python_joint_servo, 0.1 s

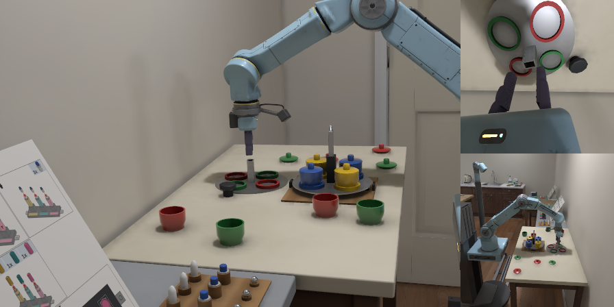R joints 6 43 8 77 -26 71 -30, 662 -12 949, 0 0 -100, -24 97 0, 36. Torso joints 489. Base. Camera 266 1329 1287, 31 -92 -24, -95 -30 -6
arm.servo_j([0.104, 0.751, 0.147, 1.352, -0.457, 1.235, -0.525])
arm.gripper.move(0.036)
torso.move(0.489)
base.move(0.000, 0.000, 0.000)

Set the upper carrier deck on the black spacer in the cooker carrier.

arm.servo_j([0.105, 0.767, 0.148, 1.339, -0.460, 1.233, -0.534])
